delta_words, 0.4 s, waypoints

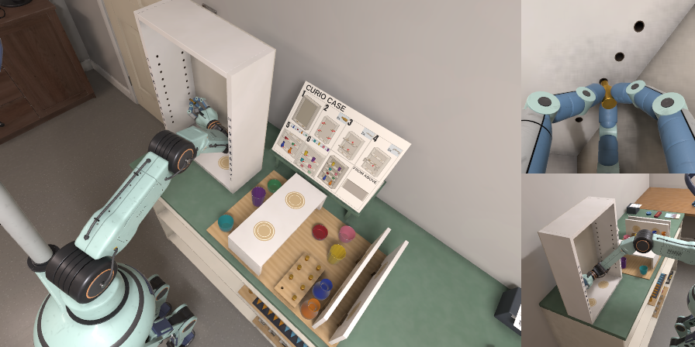R -221 909 990, -58 -1 82, 82 0 58, 7, tips 0 -12 146, 10 6 146, -10 6 146. Base. Camera 1071, 5 82 57, 100 -7 0

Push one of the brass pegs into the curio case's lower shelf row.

R left 3 away 1 open 15t500523486i469483474m530483474 B500500500
